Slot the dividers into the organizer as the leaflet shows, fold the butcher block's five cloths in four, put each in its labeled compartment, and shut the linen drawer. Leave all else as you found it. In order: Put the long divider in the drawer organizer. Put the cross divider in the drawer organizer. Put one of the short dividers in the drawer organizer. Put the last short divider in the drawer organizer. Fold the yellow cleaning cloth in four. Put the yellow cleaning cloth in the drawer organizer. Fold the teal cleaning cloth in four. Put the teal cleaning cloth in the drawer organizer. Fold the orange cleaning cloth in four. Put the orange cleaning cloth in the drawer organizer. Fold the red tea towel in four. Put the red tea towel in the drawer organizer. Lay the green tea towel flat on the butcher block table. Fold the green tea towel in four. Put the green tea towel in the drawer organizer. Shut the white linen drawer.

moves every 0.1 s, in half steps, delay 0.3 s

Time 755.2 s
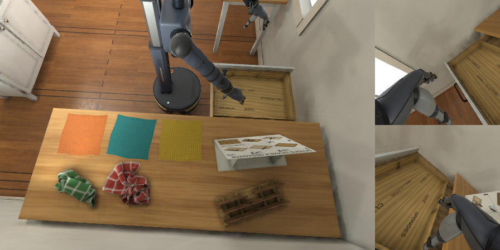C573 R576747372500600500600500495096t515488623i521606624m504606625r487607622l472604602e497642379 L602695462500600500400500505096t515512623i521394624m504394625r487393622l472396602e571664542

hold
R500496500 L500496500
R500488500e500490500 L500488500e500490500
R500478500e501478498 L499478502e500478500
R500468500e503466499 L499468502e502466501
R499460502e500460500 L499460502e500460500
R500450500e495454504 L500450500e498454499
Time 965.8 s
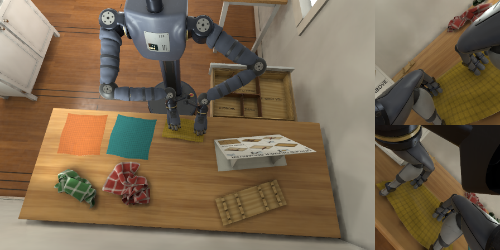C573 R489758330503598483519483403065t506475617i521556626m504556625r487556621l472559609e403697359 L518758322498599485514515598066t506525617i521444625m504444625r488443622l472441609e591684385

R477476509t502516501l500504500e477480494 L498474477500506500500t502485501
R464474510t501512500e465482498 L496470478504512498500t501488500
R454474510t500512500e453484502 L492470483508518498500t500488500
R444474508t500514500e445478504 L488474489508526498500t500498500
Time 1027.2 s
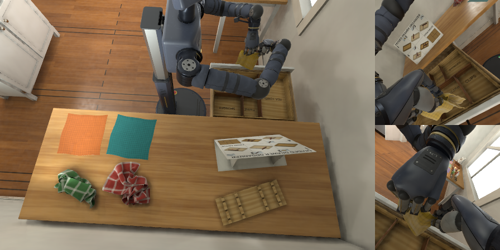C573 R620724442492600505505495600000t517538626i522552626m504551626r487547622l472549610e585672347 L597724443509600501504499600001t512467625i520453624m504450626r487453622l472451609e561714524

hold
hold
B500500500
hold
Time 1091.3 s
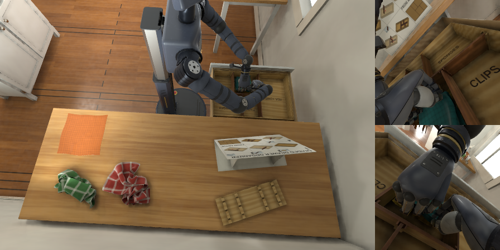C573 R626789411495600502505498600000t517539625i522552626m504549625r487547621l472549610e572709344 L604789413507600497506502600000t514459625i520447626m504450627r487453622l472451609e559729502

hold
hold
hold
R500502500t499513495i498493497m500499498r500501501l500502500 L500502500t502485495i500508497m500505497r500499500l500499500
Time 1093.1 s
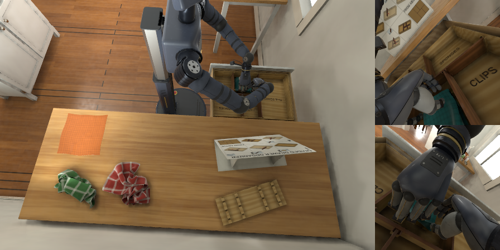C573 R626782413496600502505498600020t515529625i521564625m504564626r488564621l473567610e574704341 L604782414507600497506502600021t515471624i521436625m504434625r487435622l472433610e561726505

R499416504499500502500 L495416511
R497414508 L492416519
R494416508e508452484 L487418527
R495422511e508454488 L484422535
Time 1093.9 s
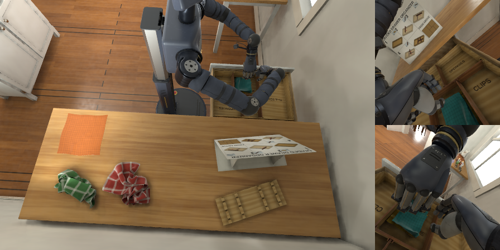C573 R625750416495600502505498600020t515529625i521564625m504564626r488564621l473567610e577687333 L601750421507600497506502600021t515471624i521436625m504435625r487435622l472433610e565716515

R497474505 L491474520
R499488502 L495488511
hold
L500500500
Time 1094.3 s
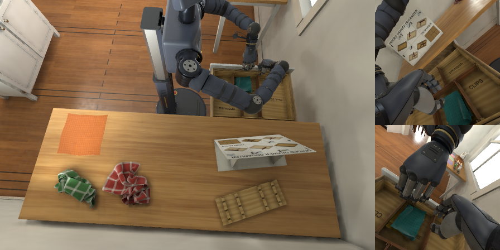C573 R624739418495600502505499600020t515529625i521564625m504564626r488564621l473567610e578681332 L598739429507600497506502600021t515471624i521436625m504435625r487435622l472433610e564712522

hold
hold
B496500500
B488500500
R497498501 B479500500
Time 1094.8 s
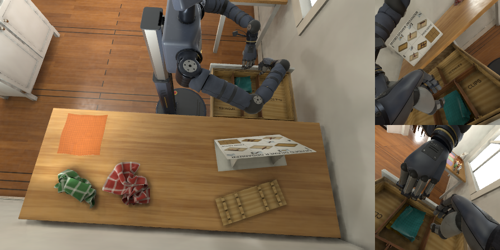C573 R624738418495600502505499600020t515529625i521564625m504564626r488564621l473567610e579680332 L597738430507600497506502600021t515471624i521436625m504435625r487435622l472433610e564711523

B470500500
B462500501
B455500501
B448500500
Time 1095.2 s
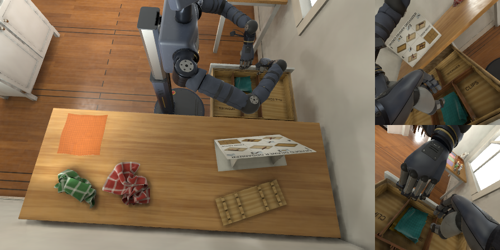C573 R618738418495600502506498600020t515529625i521564625m504564626r488564621l473567610e574680332 L591738430507600497506502600021t515471624i521436625m504435625r487435622l472433610e559711523

B442500500
B437500500
B433500499
B431500499
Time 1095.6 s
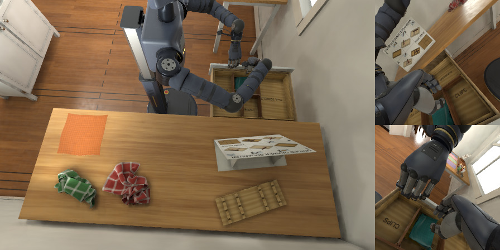C573 R594738420495600502506499600020t515529625i521564625m504564626r488564621l473567610e549680334 L568738432507600497506502600021t515471624i521436625m504435625r487435622l472433610e534711525

B429500499
B428500499
B429500499
B431500499
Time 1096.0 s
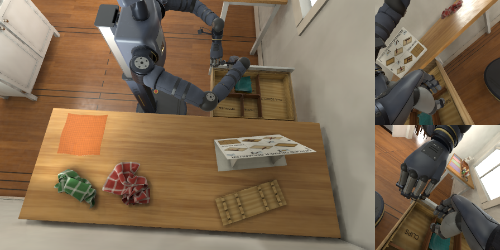C573 R569738421495600502506498600020t515529625i521564625m504564626r488564621l473567610e527680335 L542738433507600497506502600021t515471624i521436625m504435625r487435622l472433610e513711526

B433500499
B437500499
B442500499
B448500499
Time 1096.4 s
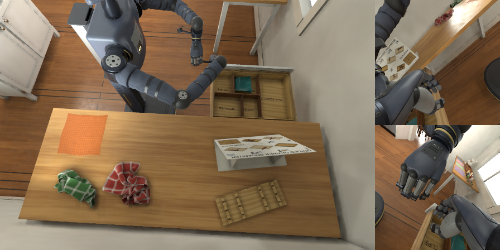C573 R538738423495600502506498600020t515529625i521564625m504564626r488564621l473567610e497680337 L512738435507600497506502600021t515471624i521436625m504435625r487435622l472433610e483711528

B454500500
B462500500
B470500500
B478500500
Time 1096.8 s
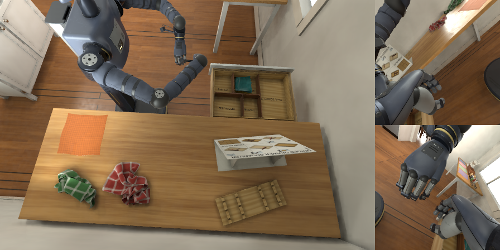C573 R512738425495600502506498600020t515529625i521564625m504564626r488564621l473567610e466680339 L485738437507600497507502600021t515471624i521436625m504435625r487435622l472433610e453711530

B487500500
B495500499
B499500495
B499500488
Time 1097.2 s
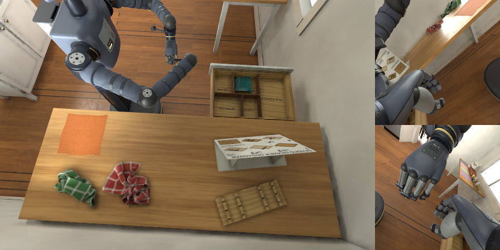C573 R502738426495600502506498600020t515529625i521564625m504564626r488564621l473567610e456680340 L475738438507600497507502600021t515471624i521436625m504435625r487435622l472433610e443711531

B497500480
L497498498 B496500473
B494500466
R499498497 L499500497 B493500459
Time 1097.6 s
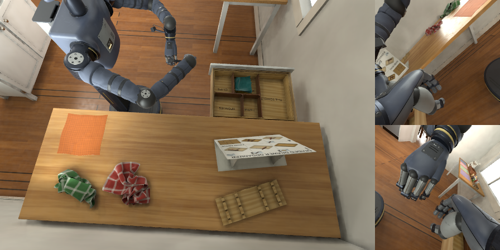C573 R502738423495600502508499600020t515529625i521564625m504564626r488564621l473567610e455680339 L476738435507600497509502600021t515471624i521436625m504435625r487435622l472433610e444711530

B492500453
B491500447
R498500499 B490501442
B489501436
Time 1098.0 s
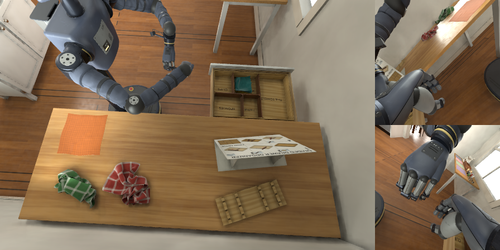C573 R497738409495600502519499598020t515529625i521564625m504564626r488564621l473567610e443680331 L472738424506600496519502598021t515471624i521436625m504435625r487435622l472433610e451711522

B488501432
R498500499 L498500499 B487501428
B486501424
B486501421
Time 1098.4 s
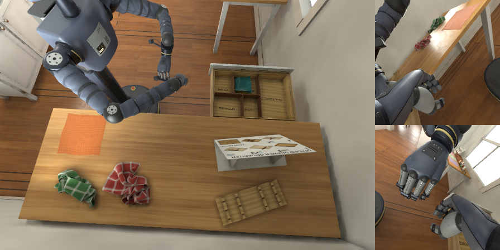C573 R487738386496600503536499593020t515529625i521564625m504564626r488564621l473567610e421680320 L465738406506600495537502593021t515471624i521436625m504435625r487435622l472433610e462711507

B486501418
B485501416
B485501415
B485501415
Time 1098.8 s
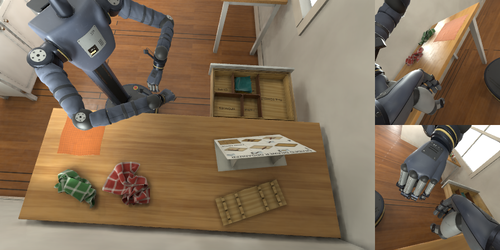C573 R465738358497600504559498581020t515529625i521564625m504564626r488564621l473567610e380680311 L449738383504600494559502580021t515471624i521436625m504435625r487435622l472433610e472711479

B485501415
B485501415
B485501416
B486501418
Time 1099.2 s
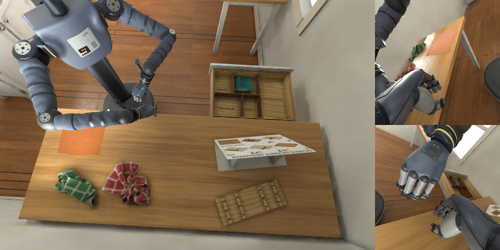C573 R441738340498600505575498566020t515529625i521564625m504564626r488564621l473567610e353680312 L431738368503600493576502565021t515471624i521436625m504435625r487435622l472433610e475711460

B486501421
B487501424
B487501428
B488501432
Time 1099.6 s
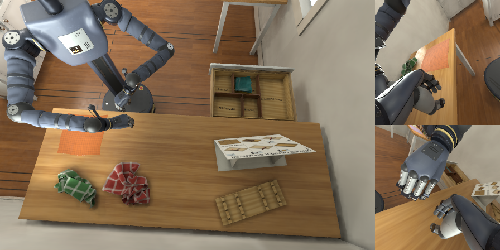C573 R411738326499600505589498545020t515529625i521564625m504564626r488564621l473567610e318680321 L408738355501600493589502545021t515471624i521436625m504435625r487435622l472433610e473711433

B489501437
B490501442
B491501448
R502500501 B492501454
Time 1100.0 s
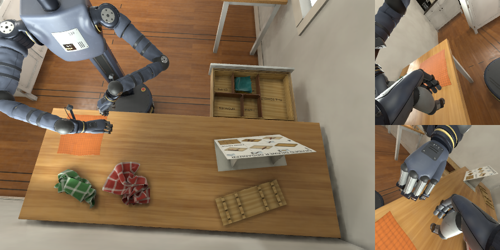C573 R382738320500600505597498525020t515529625i521564625m504564626r488564621l473567610e290680335 L386738350500600493597502525021t515471624i521436625m504435625r487435622l472433610e466711412

B493501461
B494501468
R503500499 B495501475
L503500499 B497501481
